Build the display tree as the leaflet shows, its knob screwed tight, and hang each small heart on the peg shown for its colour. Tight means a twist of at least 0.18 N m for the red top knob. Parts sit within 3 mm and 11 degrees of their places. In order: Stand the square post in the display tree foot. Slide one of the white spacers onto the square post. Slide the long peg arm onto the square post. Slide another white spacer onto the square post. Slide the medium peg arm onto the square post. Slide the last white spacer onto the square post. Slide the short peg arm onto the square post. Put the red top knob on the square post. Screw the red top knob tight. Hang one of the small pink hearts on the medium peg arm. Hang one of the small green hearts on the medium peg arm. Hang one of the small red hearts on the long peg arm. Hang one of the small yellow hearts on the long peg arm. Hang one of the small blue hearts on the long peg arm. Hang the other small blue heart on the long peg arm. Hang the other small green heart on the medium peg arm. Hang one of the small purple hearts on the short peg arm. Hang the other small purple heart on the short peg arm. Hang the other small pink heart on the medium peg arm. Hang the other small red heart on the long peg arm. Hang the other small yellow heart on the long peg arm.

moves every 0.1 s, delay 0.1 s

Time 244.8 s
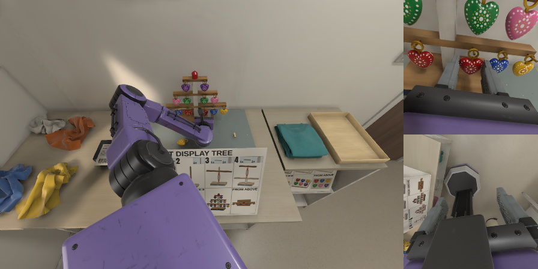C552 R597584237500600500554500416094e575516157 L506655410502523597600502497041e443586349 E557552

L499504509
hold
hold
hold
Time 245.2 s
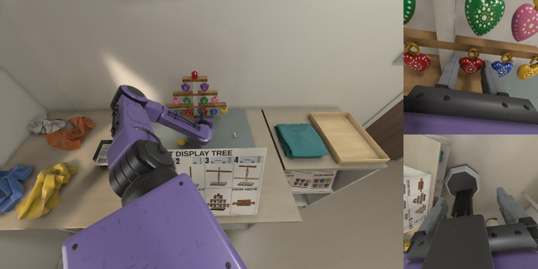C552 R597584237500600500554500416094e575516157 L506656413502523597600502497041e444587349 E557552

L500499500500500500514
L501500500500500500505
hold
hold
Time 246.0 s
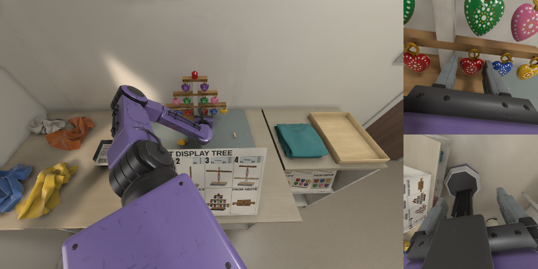C552 R597584237500600500554500416094e575516157 L506656413502523597600502497046e444587349 E557552

L500500467499501502500
L497501458491501509500
L492502462482502518500
L486502468474504525500
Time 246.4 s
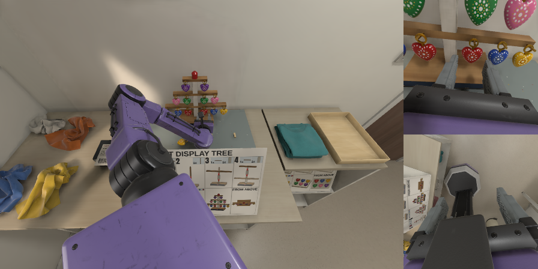C552 R597584237500600500554500416094e575516157 L505657402501531595599510495046e442584348 E557552

L480503471470506528500
L476502473469509527500
L474502473468511526500e479464486
L473501474468513524500e480464485
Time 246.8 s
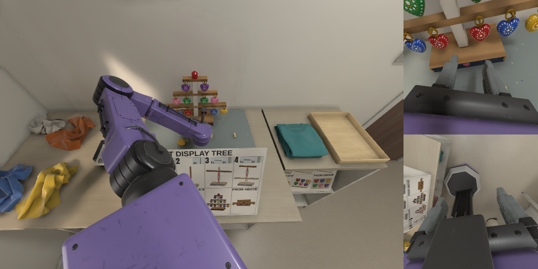C552 R597584237500600500554500416094e575516157 L498658392494560579591536479046e434574345 E557552

L472501473467514523500e483464485
L472500474466516520500
L471500475465517518500
L472500476465519516500
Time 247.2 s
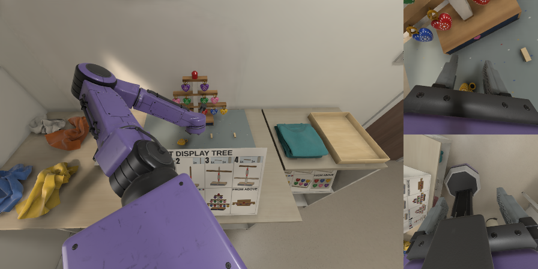C552 R597584237500600500554500416094e575516157 L488658384488584553574544449046e429562340 E557552

L472501477465520514500
L474502478465521511500
L476504479464521509500
L480507481464522506500
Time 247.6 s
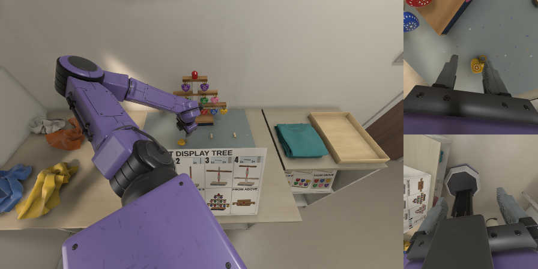C552 R597584237500600500554500416094e575516157 L479659376483596521553527419046e427557336 E557552

L484509484466521504500
L491507489475515502500
L496504495486508500500
hold
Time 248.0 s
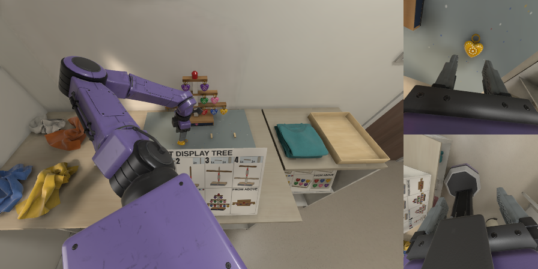C552 R597584236500600500554500416094e575516156 L475661372480598494535501406046e428559338 E557552

hold
hold
hold
L500512500500500501510e506504506
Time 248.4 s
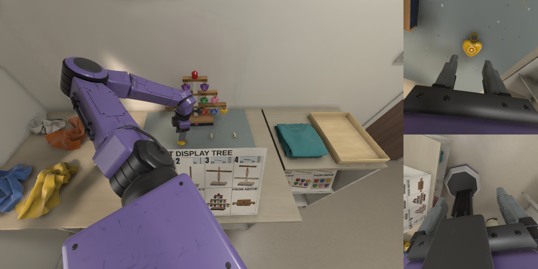C552 R597584237500600500554500416094e575516157 L475661372481598493535500406046e428559338 E557552

L500524500
L500531500
L500530500501500500500
L500524501
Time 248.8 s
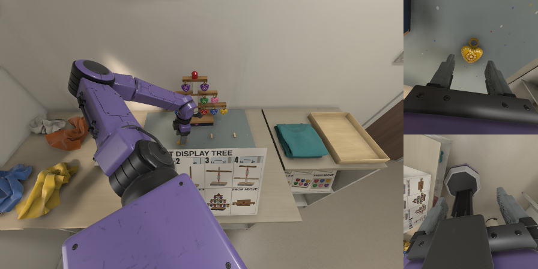C552 R597584237500600500554500416094e575516157 L475670372480598492535500406056e431564341 E557552

L500519499
L500512500
hold
hold
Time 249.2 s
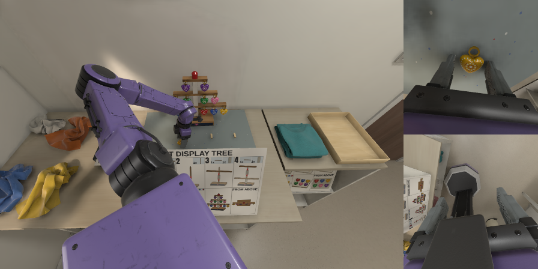C552 R597584237500600500554500416094e575516157 L475675372480598493535500406056e432566342 E557552

hold
hold
L500499500500500500480
hold
hold
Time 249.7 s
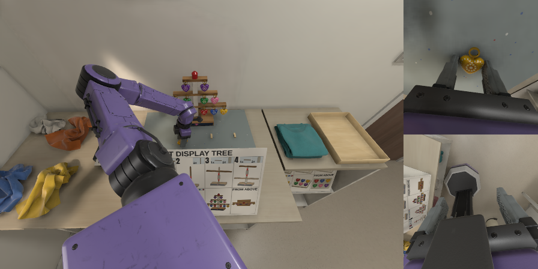C552 R597584237500600500554500416094e575516157 L475675372480598493535501406041e432566342 E557552

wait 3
L500490501505497500500
L499480503511493500500
L495475508521486499500
L490476513529480498500
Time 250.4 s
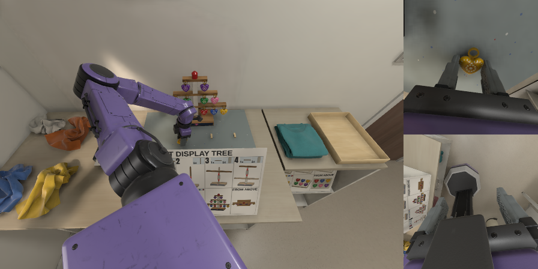C552 R597584236500600500554500416094e575516156 L475671373480598499539507408041e430562340 E557552

L487481518534476495500e487475482
L484484521537475492500e489479483
L483486523537476489500
L482487524537477486500
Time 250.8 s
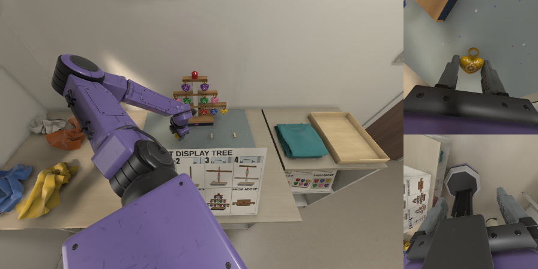C552 R597584237500600500554500416094e575516157 L470665379482593532562536431041e426555334 E557552

L482487525537478483500
L481488526537479481500
L481488526537481478500e491509494
L482489527536483476500e492511497
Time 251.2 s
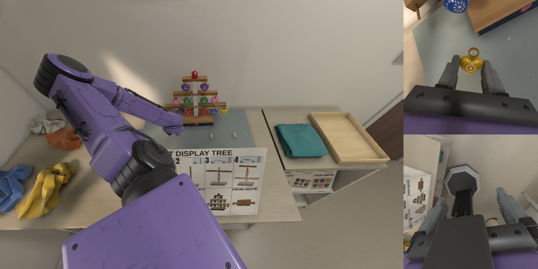C552 R597584237500600500554500416094e575515157 L464660387486576564584544467041e421556330 E557552

L483489527536486474500e495514501
L485490528535488472500e499520506
L487490529535491471500e503523511
L490490529532494471500e507525514
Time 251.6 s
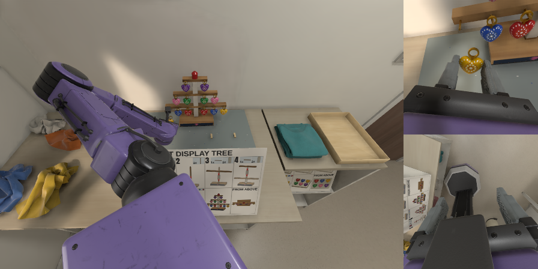C552 R597584237500600500554500416094e575516157 L459657396492548587597523496041e421562331 E557552

L494493521523497479500
hold
L499498503505499496500
L500499500
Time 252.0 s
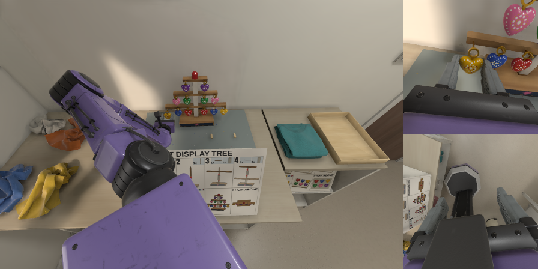C552 R597584236500600500554500416094e575516156 L457655403497526596600501503041e422567334 E557552

hold
hold
L499501506501502501500
L499501510502505502500
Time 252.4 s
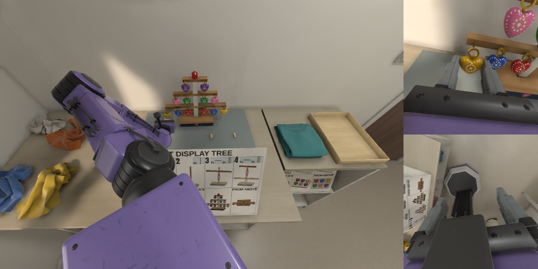C552 R597584237500600500554500416094e575516157 L457655403497525597600500504041e423567335 E557552

L499502514
L499502515
L499503515
L500504513
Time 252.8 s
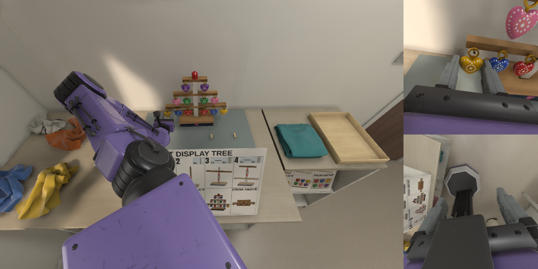C552 R597584237500600500554500416094e575516157 L456656408500523597600502499041e423568335 E557552

L500503508
hold
L500500501
hold
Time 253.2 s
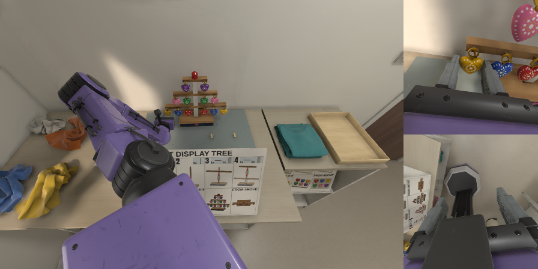C552 R597584237500600500554500416094e575516157 L456657410500524597600502499041e424569336 E557552

hold
L500500500500500500514
L500500500500500500505
hold
hold
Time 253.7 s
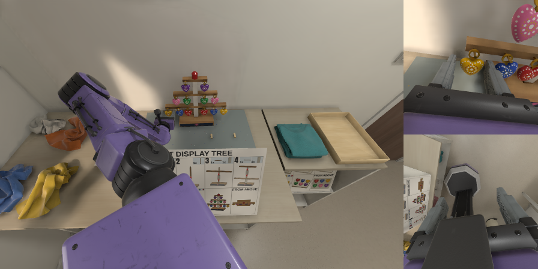C552 R597584237500600500554500416094e575516157 L456657410500524597600502499046e424569336 E557552

hold
hold
hold
hold
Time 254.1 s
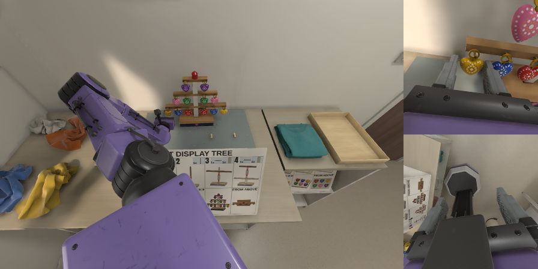C552 R597584237500600500554500416094e575516157 L456657410500524597600502499046e424569336 E557552

L501500485
L501499470498500500500
L501497459490500500500
L500493459480500500500e482467472
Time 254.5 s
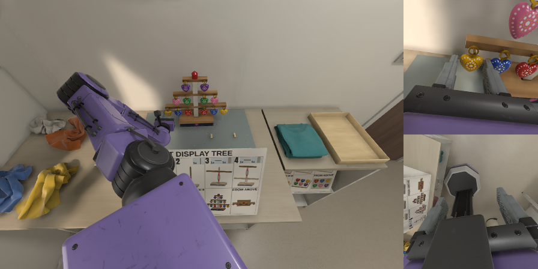C552 R597584236500600500554500416094e575516156 L456657405500525597600502499046e422567334 E557552

L501488462473500499500e480456462
L501484465469500499500e484448458
L502480467467500499500e493445459
L502479469466500499500e506441466
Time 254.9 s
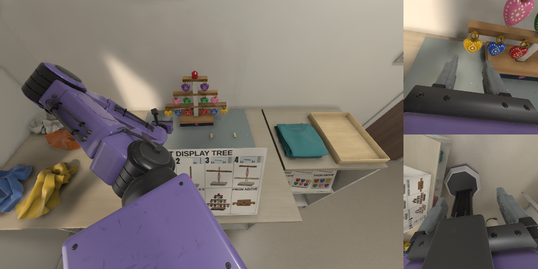C552 R597584237500600500554500416094e575515157 L456653392500552585600501500046e417551322 E557552

L502481472466500498500e522438477
L503484477469500498500e537439490
L504489486478501498500
hold
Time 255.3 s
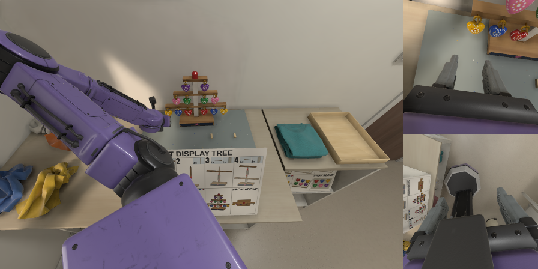C552 R597584237500600500554500416094e575516157 L456647383500580561600500500046e425532316 E557552

hold
L500500500
hold
hold
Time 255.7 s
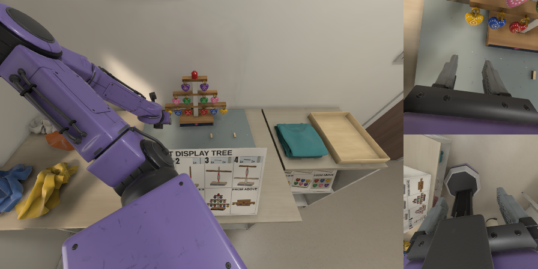C552 R597584237500600500554500416094e575515157 L457646382501583555600499499046e427530316 E557552

hold
hold
hold
hold
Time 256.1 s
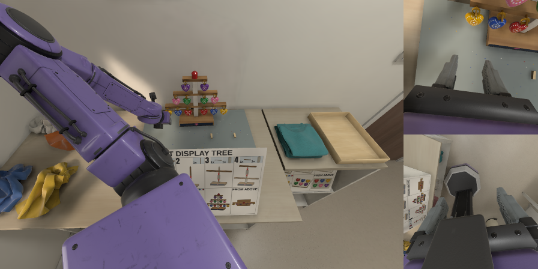C552 R597584237500600500554500416094e574516157 L457646382501583555600499499046e427530316 E557552

hold
hold
hold
hold
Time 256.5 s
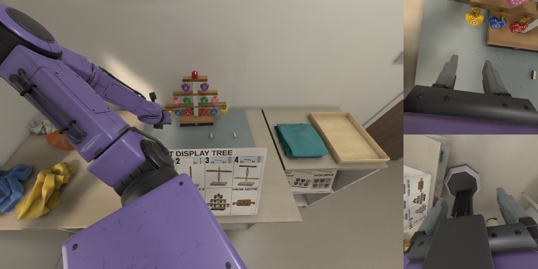C552 R597584237500600500554500416094e575516157 L457646382501583555600499499046e427530316 E557552

hold
hold
hold
hold
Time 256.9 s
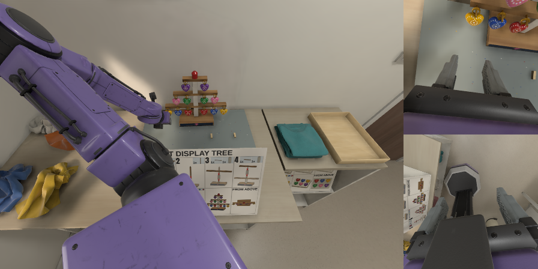C552 R597584237500600500554500416094e575516157 L457646382501583555600499499046e427530316 E557552

done
